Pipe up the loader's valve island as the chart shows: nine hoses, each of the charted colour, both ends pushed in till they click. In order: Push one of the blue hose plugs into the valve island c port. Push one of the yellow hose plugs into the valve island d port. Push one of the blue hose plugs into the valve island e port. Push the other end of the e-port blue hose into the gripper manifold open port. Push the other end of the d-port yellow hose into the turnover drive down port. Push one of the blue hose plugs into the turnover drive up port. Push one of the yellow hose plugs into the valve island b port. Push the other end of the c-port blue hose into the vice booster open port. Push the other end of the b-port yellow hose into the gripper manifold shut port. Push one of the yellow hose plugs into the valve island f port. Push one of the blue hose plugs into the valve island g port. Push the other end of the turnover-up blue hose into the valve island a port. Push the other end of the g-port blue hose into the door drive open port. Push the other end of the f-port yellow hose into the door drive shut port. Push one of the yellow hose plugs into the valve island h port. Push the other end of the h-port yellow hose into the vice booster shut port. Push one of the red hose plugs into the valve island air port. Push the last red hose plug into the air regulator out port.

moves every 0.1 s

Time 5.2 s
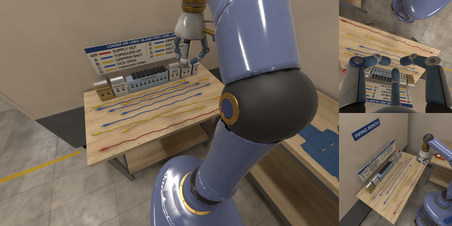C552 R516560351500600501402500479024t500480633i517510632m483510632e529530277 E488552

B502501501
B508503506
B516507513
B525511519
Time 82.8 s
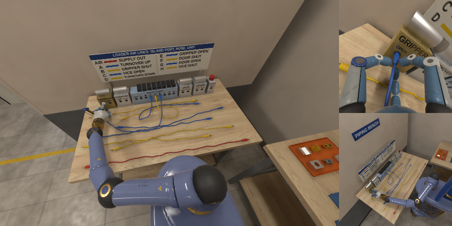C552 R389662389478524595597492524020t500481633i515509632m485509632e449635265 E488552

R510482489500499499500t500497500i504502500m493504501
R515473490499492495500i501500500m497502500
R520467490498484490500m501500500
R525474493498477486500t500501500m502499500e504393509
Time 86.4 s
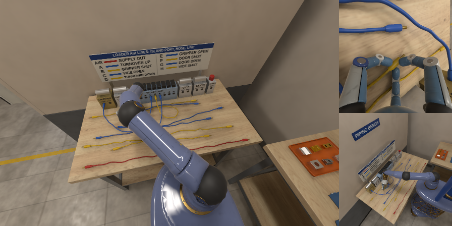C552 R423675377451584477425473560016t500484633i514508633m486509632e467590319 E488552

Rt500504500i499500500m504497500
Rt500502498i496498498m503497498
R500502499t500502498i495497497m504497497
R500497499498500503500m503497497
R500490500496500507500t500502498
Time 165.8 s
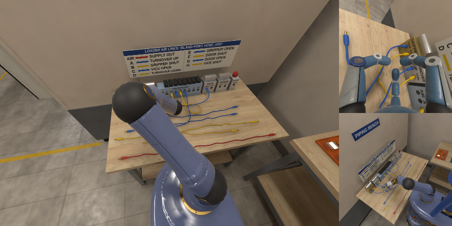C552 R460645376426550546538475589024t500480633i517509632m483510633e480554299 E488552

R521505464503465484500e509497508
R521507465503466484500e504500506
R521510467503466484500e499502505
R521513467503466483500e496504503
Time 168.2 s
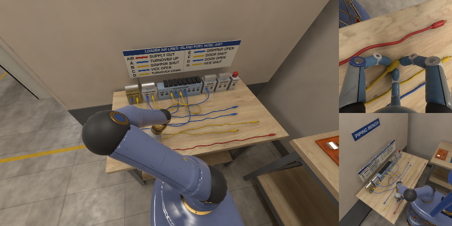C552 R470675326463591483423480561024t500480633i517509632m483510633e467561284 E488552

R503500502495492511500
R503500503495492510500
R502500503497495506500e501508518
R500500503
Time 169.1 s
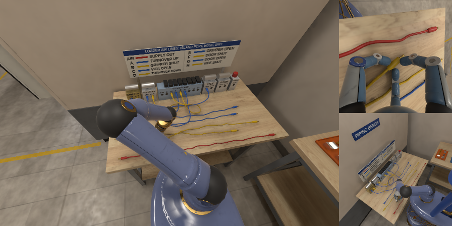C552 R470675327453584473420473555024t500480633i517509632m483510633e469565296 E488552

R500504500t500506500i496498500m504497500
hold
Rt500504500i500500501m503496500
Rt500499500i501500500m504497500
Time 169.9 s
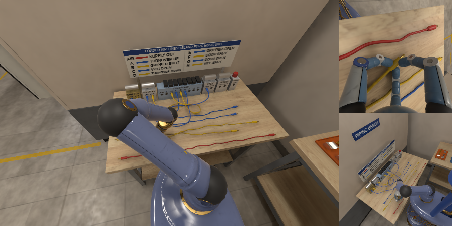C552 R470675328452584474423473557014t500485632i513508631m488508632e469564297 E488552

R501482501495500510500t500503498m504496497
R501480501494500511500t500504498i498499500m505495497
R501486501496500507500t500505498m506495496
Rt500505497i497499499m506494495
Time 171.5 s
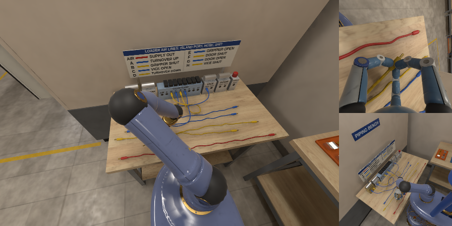C552 R470668327440574468427467560008t500487632i507504627m488508633e474562303 E488552

R500508500504500493500e490503487
R499512499505500491500i497499500
R500512499505500490500t500510493m513489487
R500509500504500492500t500505497i499499500m506494495
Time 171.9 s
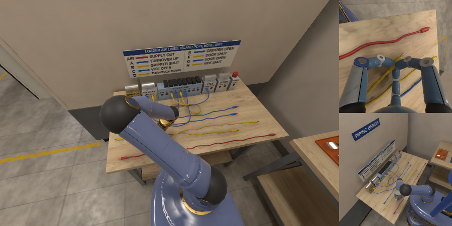C552 R470673327450582473423472558008t500487632i507504627m488508633e470563297 E488552

Rt500499500i500499500m499500500
Ri501500500
Rt500498500i502501500m498501500
Rt500498499i503502500m498501499
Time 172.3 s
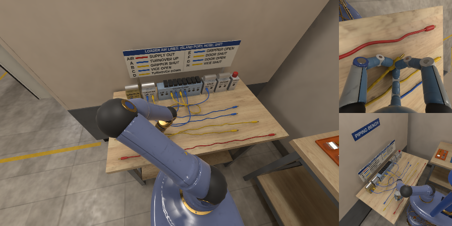C552 R470674328452584474423473557010t500485633i507504627m487509633e469563295 E488552

Rt500496499i504503500m496502499
Rt500496500i506504503
Ri506504504m497501500
Ri505503504
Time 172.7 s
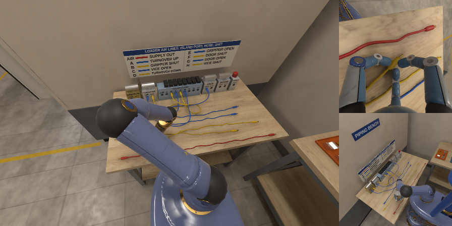C552 R470674328452584475423473557020t500481632i513508630m483511632e469563295 E488552

Rm499499500
R500501500i502501501
R500503500i502501501
R500503500
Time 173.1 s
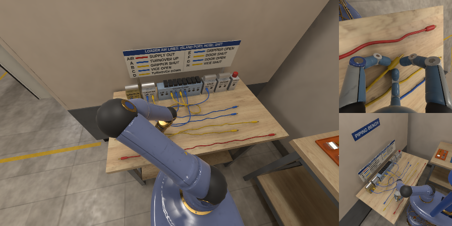C552 R470674328452584475423473557023t500480632i516509632m482510632e469564296 E488552

hold
hold
R499503500500499500500
R498506500500498500500t500503500i498499500m502499500
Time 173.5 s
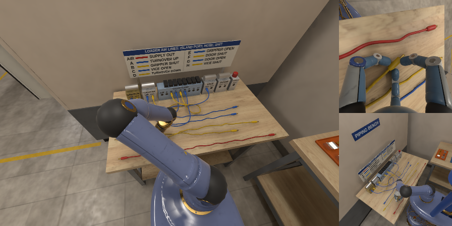C552 R470675328452584474422473557024t500480632i517510632m483510632e469564296 E488552

R499505500500498500500t500505500i496498500m504498500
hold
Rt500504501i498499500m503497501
Rt500504501i500500501m503497501
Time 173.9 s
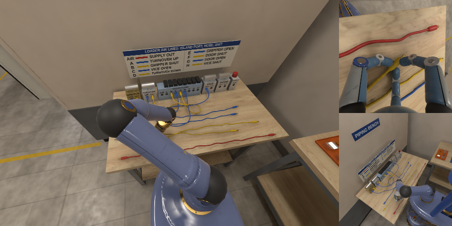C552 R470676328453584474421473556017t500485632i515509632m487509632e468565296 E488552

Rt500499500i499499500m499499500
R498503499499500501500t500501498i495496497m503497497
R498498499498500504500
R499491500496500507500
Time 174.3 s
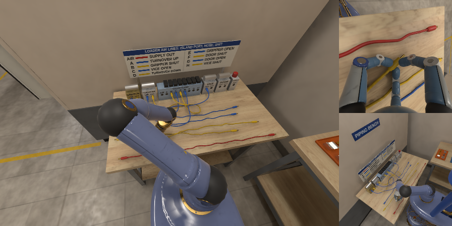C552 R469676328452584473422473556015t500485632i514508631m488509631e469565298 E488552

R501482501494500510500t500503499i497498499m503497498
R501479501494500511500t500504498m504496497e512495515
R501486500496500507500t500505498i498499500m505496497
Rt500505497i497499499m506495496
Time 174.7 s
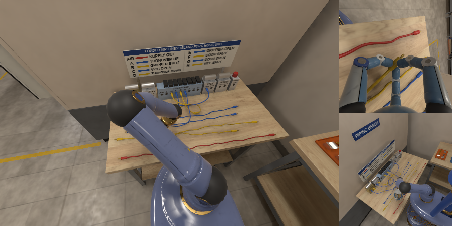C552 R469668328441574467426467558011t500486632i510506630m488509632e473563303 E488552

Rt500506497i496498498m507494495
Rm508493494
R500496501499501501500t500507496
R502475503496508504500t500507495i497498498m509492493
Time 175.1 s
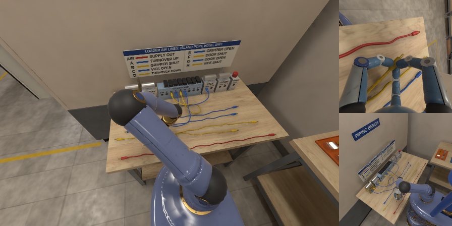C552 R469667328440573467427467559009t500486632i508505629m488509632e474563303 E488552

R505453506492516508500t500508495i497498499m510491492e526471493
R510447510490521510500e530470493
R513451514489524510500t500509494i497498499m511490490e531473494
R515458516489525509500t500509493i496498498e529477495
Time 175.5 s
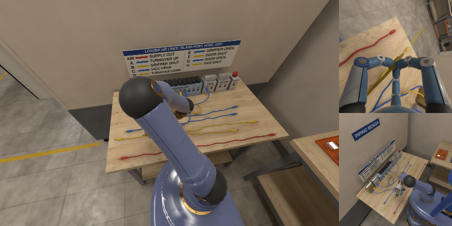C552 R473646332424561479452468582009t500486633i508504628m488509633e486550300 E488552

R518463518491526509500t500510492m512489488e527481496
R520468521492527510500i495498498m513488488e525484496
R521473522493526510500t500511492m513488487e523487496
R523476523494526510500t500512491i496498499m514487486e521489495
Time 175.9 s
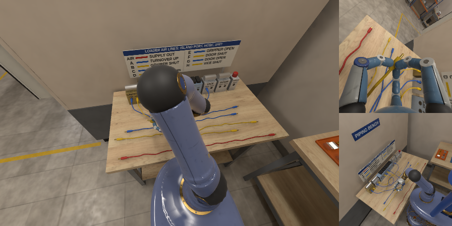C552 R480633340413549502487475596008t500487632i507504627m489509633e498542298 E488552

R524479524495526509500m514487485e518490495
R526482527495527509500t500511491i497498500m513487486e516491495
R528485529495528508500t500513490i495497499m515486484e513493495
R530488532496528508500t500514489i494497498m516485482e510496497
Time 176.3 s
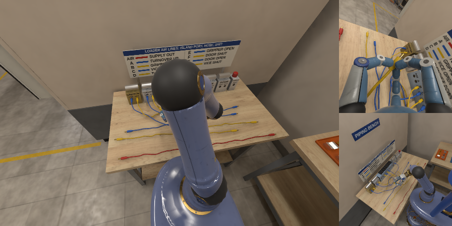C552 R493623354415538537534485593008t500487632i507504627m488509633e505539295 E488552

R532490535496527508500e506498500
R535494537496527507500t500515488i493496498m517484481e502502505
R537498539497528507500m517484480e498505511
R538504542497525506500i494497498e495510521
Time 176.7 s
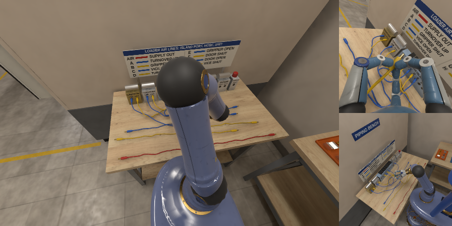C552 R508620371432532567569497572008t500486633i506504628m488508633e506539298 E488552

R539509545496521504500i495497499e494516530
R538515546495513502500e497523541
R536520546494506500500t499514488i496498501m517484481e502529548
R533526545493502498500e506533548
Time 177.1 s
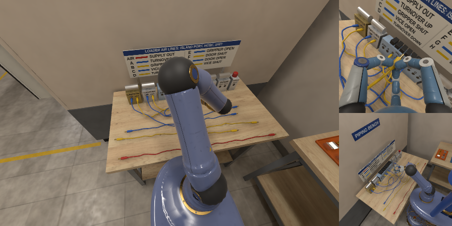C552 R525625391445535576582505557008t500486633i506504628m488508633e506549316 E488552

R530531544492501497500i498499501m516484481e509536545
R525538541491501497500e511538541
R521543537490500497500t499514488i499499502m516485481e511538536
R516548534489500497500t499514488e511540533
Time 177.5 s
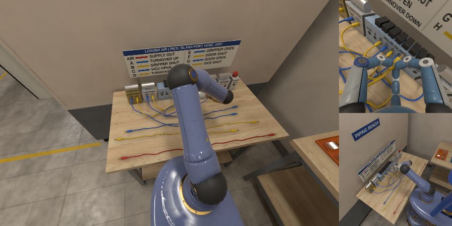C552 R537641409447547571583510556008t500486633i506504628m488508633e511565334 E488552

R510549529489501497500t499514488i500499503e507539527
R504544521490501497500t499514488e503532519
R500534513493501498500t499514488i500500503e502523512
R499520506e500513506
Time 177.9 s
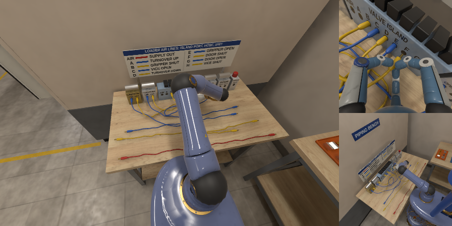C552 R540660419449558563583515553008t500486633i506504628m488508633e513579343 E488552

R499507502499500499500t499514488i501500504m516484481
Rt499512489i502501504m514485483
Rt499510491i503501504m511487487
Rm512487486
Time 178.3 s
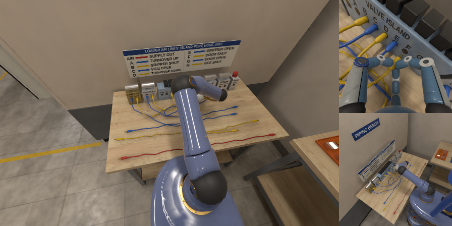C552 R539661419449559563583515553008t500486633i507504629m488508633e513580344 E488552

Rt499511491m513487485
Rt499512491i500499501
Rm514487484
Rt499512490m514486484
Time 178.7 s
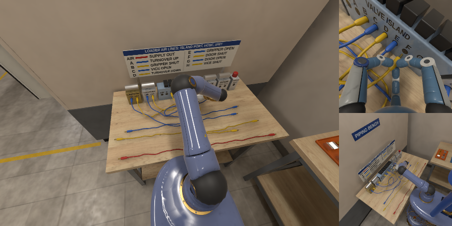C552 R539661419449559563583515553010t500486632i509505631m488508633e513580344 E488552

Rt499512490
R500500501t499512491i498498500
R499500505
R499500506
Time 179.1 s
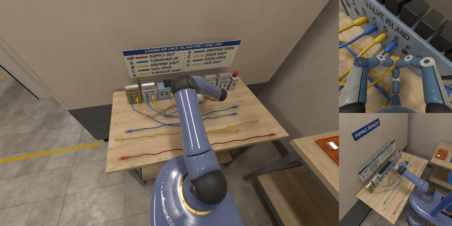C552 R539661420449559563583515553010t500486632i509505631m488508633e513581344 E488552

hold
R500499501
hold
hold
R500499501
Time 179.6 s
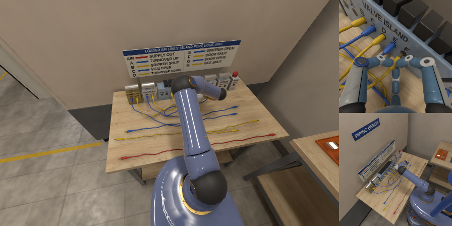C552 R539661421449559563583515553010t500486632i509505631m488508633e513581344 E488552

R500499503
R500500505
R499500506
hold
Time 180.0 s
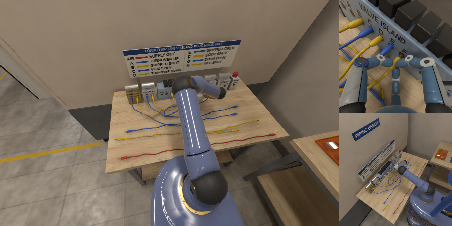C552 R539661423449559563583515553010t500486632i509505631m488508632e514581344 E488552

hold
R500500501t499512491i499498499
Rt499513490i497497498m516485482
R500500501502501500500t499515488i494495496m518484479
R499499501510506502500t499516487i493495495m519484477
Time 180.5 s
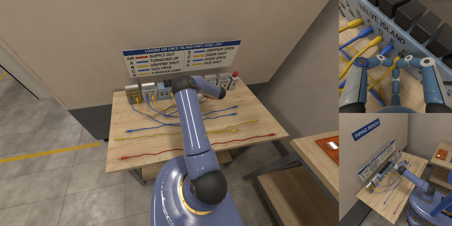C552 R539661424450558564584514553010t500486632i509505631m488508632e514581344 E488552

R497499501519512504500t499515488e492501499
R498500501523515505500t499515488i494496496m518484479
R499501501522514504500t499513490i498498500m517485481
R501500502510507502500t499514490i500500501m517486482
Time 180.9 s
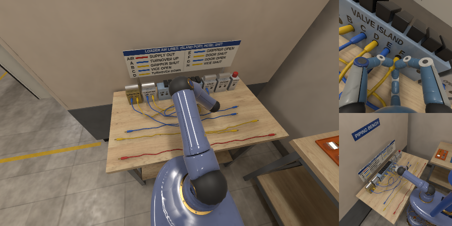C552 R538661424459536584591507541008t500486632i507503629m487507632e511583344 E488552

R500499504498499500500t500513493i491495492m517491488
R499499507496497499500t500513492i490495491m518490487e499501500
R499499509t500515490i488494488m520489484
R498500510t500516489i487493488m522487482
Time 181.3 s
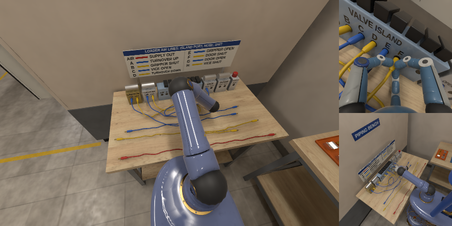C552 R538661426460535585591507540007t500487632i506503628m487508633e511583345 E488552

R498500511t500517488i487493488m522487480
R498500509i488493490
hold
R499500501
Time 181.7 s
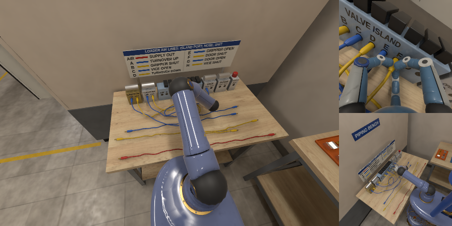C552 R538661428460535585591507540007t500486633i505503627m487508633e511584345 E488552

R500500496
R501500496
R501500496
R501500497
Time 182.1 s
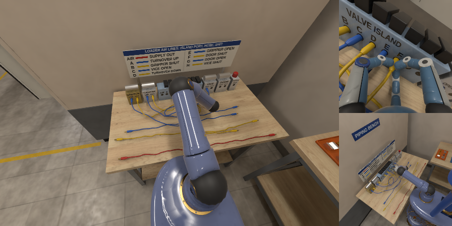C552 R538661426460534585591507540007t500487633i505503628m487509634e511583344 E488552

Rt500517486m522485479
Rt500513490i491494493m518488485
Rt500505497i497498498m507496496
R501500496t500499500i500501500m499500500
R502499493t500499500i501501500m499501500
R504497491t500498499i502501500m498501499
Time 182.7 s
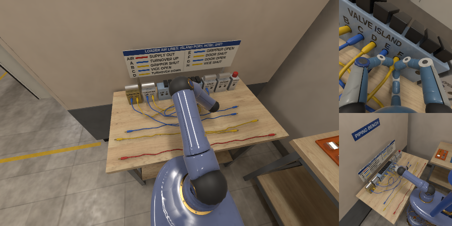C552 R538661425460534585591507540009t500486634i505504628m487510634e511583344 E488552

R508491490t500498499i503501500m498501499e501495498
R508485488500498499500t500494499i506503501m495502499
R496475481500492496500i508505503m496501500
R481470474501485492500i508505504m498500500
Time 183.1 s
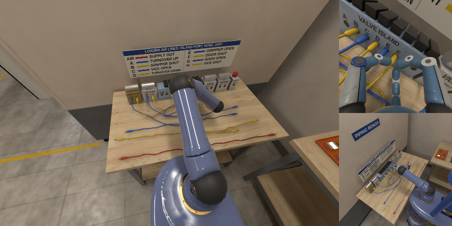C552 R540656420459535584591505542016t500482633i509505628m484511633e511577341 E488552

R466474469502479489500i506503503e482479483
R455482467501476487500e476484482
R449489467501475487500i502501501e474486480
R447493466502474487500e473488479
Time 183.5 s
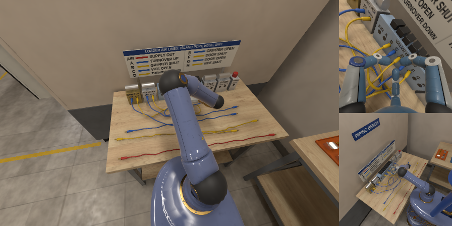C552 R521646404440543567570487570024t500480633i516509632m483511633e502569333 E488552

R447497467502474487500e472491478
R446500468501475487500e471492476
R446502468501475487500e470493473
R446504468501475487500e471495472
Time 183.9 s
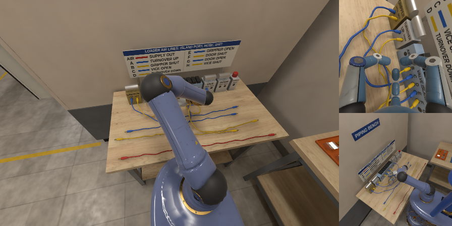C552 R498646389429555544536474590024t500480633i517510632m483511633e489564322 E488552

R446506468501475487500e471497470
R446507468501475487500e472499468
R447509469501475487500e473501468
R446511469501475487500e473504468
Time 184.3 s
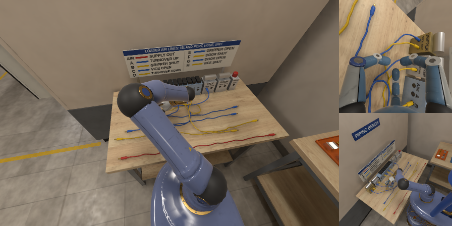C552 R474649375430569520496469595024t500480633i517510632m483511633e476564308 E488552

R447515469502474486500e474508469
R450518471502474486500e476512472
R460521477501478489500e480515481
R471522483501483491500e484516489
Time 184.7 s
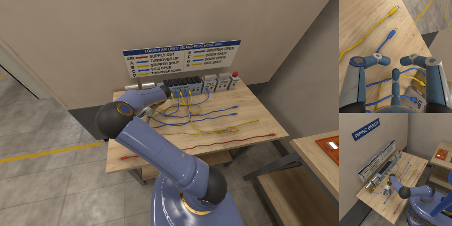C552 R454657362442581497456471585024t500480633i517510632m483511633e466568296 E488552

R485514491501491495500e490512495
Re497504498
R501500500500500500500
hold
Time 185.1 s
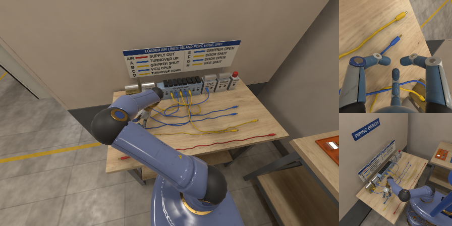C552 R450661360446584493448473581024t500480633i517510632m483511633e463571294 E488552

R497501499500499500500
R482510489500497500500
R468521480500495500500
R470529480500495500500e487517491
